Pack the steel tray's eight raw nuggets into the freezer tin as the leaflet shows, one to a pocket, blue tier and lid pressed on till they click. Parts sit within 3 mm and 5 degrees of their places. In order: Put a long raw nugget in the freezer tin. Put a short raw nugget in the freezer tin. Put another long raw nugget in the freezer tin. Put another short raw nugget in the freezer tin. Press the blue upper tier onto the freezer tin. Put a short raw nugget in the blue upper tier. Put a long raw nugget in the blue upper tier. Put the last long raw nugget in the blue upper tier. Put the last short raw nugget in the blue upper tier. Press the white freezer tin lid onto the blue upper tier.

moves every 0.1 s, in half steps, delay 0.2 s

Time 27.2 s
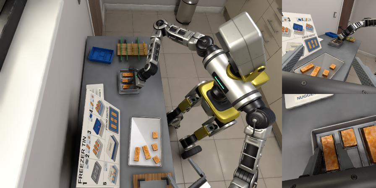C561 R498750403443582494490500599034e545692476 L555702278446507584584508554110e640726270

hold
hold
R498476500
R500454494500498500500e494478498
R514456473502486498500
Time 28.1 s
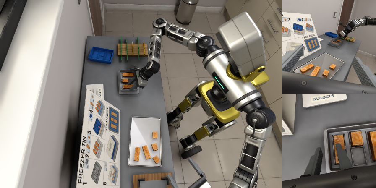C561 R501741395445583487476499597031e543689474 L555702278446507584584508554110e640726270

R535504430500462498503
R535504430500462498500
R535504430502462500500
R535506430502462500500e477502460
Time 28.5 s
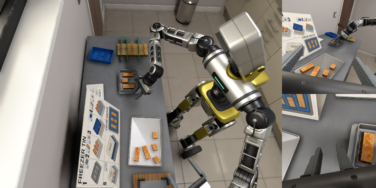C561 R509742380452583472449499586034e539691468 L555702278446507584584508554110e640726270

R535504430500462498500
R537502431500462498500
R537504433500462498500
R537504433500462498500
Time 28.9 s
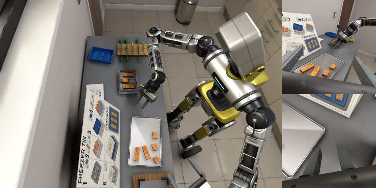C561 R517743365462584461427499568034e534693459 L555702278446507584584508554110e640726270

R537504433500462500500
R537504433500462500500
R537504433500462498500e486498447
R537504433500462498500e486494445
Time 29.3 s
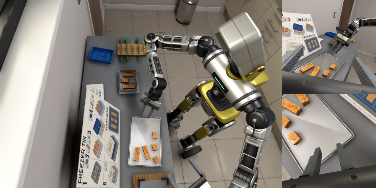C561 R525744350475584452410499544034e530695449 L555702278446507584584508554110e640726270

R539504435500462500500
R539504435500462500500
R537502439500464498500
R528502450500470498500
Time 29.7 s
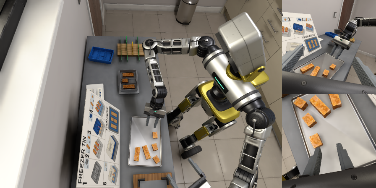C561 R533745335491585447401499517034e527694437 L555702278446507584584508554110e640726270

R521502465500478500500
R511500483
R502500494500498500500
R498500500
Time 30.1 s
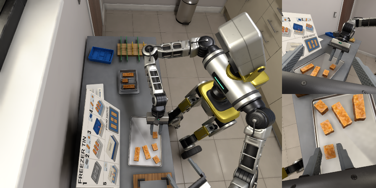C561 R539745325502585447400500496034e527695426 L555702278446507584584508554110e640726270

hold
R500504500500500500504
R500524500500498500500
R502542502
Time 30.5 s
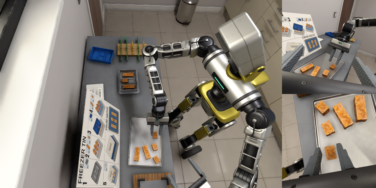C561 R539745325502585447400500496034e527695425 L555702278446507584584508554110e640726270

R502538502
R500524500
R500512500
hold
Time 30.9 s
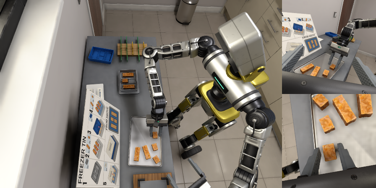C561 R539753325502585447400500495038e528699425 L555702278446507584584508554110e640726270

hold
R500500500500500500462
hold
hold
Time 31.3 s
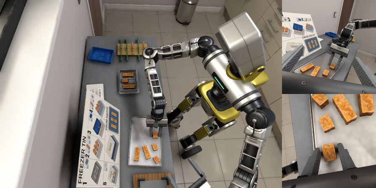C561 R539753325503585447400500495037e528699425 L555702278446507584584508554110e640726270

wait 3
R500474500
R498452506500502500500
R486452529500514500500
R474462556500528500500
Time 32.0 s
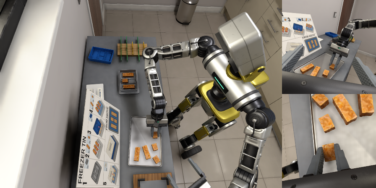C561 R539750325502585447400500496024e527697426 L555702278446507584584508554110e640726270

R466474572500536500500e501482568
R466484576500538500500e505482569
R466490576500538500500
R466490576500538500500
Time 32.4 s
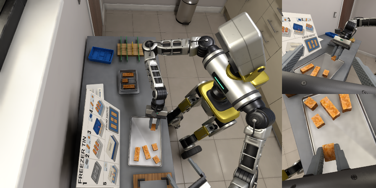C561 R533742338491585448401500517024e528693440 L555702278446507584584508554110e640726270

R466492578502538500500
R466494578502538500500
R466494578500538500500
R466496578500538500500
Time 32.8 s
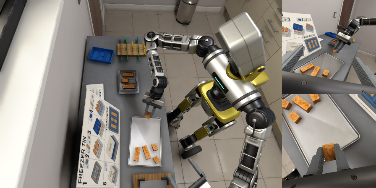C561 R527740353478585452409500541024e530692451 L555702278446507584584508554110e640726270

R466496578500538500500
R468498580500538500500e528482552
R468500580500538498500
R468500580502538500500
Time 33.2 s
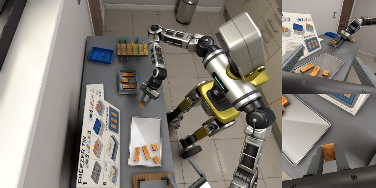C561 R519739372464585461427500568024e538689467 L555702278446507584584508554110e640726270

R468502580502540500500
R468504578500540500500
R468504580500538500500
R470504580500538500500
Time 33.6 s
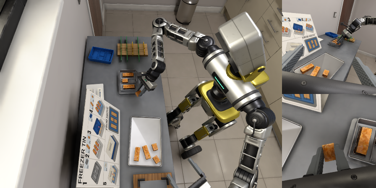C561 R513739387455585472447500585024e543687475 L555702278446507584584508554110e640726270

R470506580500538500500
R470506576502536500500
R477506562502530500500
R483504545500522500500
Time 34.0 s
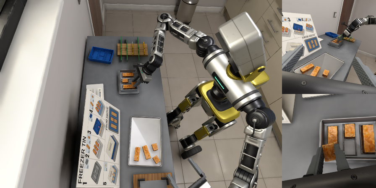C561 R505740407449585487477501597024e552685484 L555702278446507584584508554110e640726270

R490502523
hold
hold
hold
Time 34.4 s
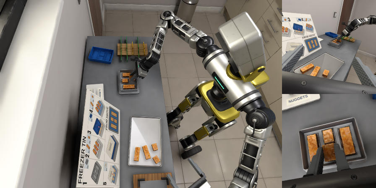C561 R502741415447585494490500600024e554684486 L555702278446507584584508554110e640726270

hold
R500526500
R500548500
R500542500
R502524500500502500510
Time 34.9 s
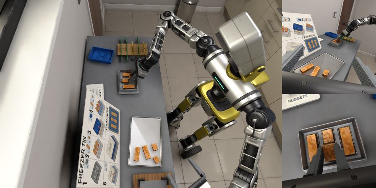C561 R502743415448585494490500599024e554684486 L555702278446507584584508554110e640726270

R502510500500502500507
R500504500
hold
hold
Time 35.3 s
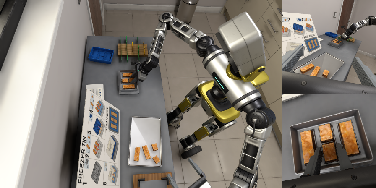C561 R502750415447585495491500600031e553686485 L555702278446507584584508554110e640726270

hold
R500474500
R498452502500502500500
R489454515500514500500
R478468530500528500500
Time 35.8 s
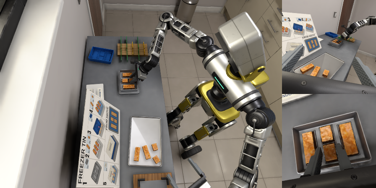C561 R502746415447585495491500600031e553686485 L555702278446507584584508554110e640726270

R473482538500536500500
R473492538500538500500e489494491
R473498540502538500500
R471498540502538500500
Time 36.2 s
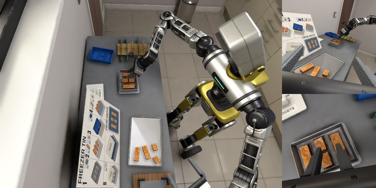C561 R497740423448585508516501599031e552684485 L555702278446507584584508554110e640726270

R473498538500538500500
R473498540500540500493
R473498540500540500500
R473498538500538500500
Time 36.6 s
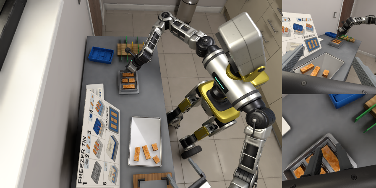C561 R491740430452585521540500592031e550684483 L555702278446507584584508554110e640726270

R475498538500538500500
R475496536500538500500
R475496538502538500500
R475498538502538500500
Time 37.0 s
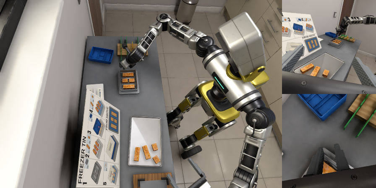C561 R486739439460585534565500576024e548685480 L555702278446507584584508554110e640726270

R475500538500538500500
R477500536500538502500
R477502536502538502500
R475504536502538500500
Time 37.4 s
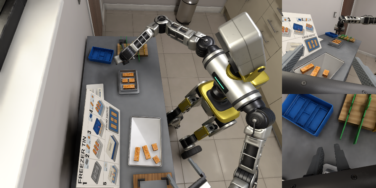C561 R480739447472585544584500554024e544686477 L555702278446507584584508554110e640726270

R475506536500538500500
R477508536500538500500
R477508534500538500500
R477510534500538502500
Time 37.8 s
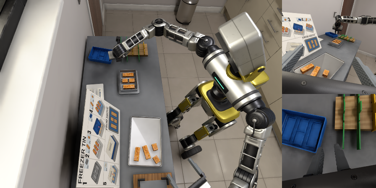C561 R475740455486585551596500527024e540687472 L555702278446507584584508554110e640726270

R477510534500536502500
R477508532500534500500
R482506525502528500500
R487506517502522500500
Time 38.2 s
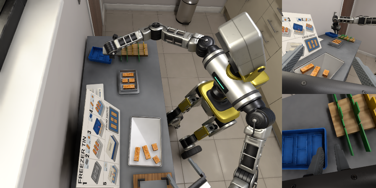C561 R470742463501585553600500498024e536689465 L555702278446507584584508554110e640726270

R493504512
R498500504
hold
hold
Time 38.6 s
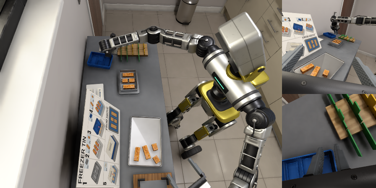C561 R468743466508585553599500485024e532689457 L555702278446507584584508554110e640726270

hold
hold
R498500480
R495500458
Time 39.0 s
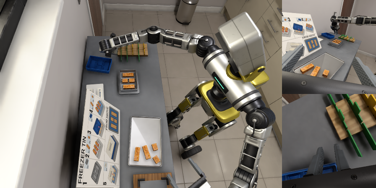C561 R468743466508585553599500486024e532689457 L555702278446507584584508554110e640726270

R493500431500498500500
R494500419
R495500427500498500500
R496500450
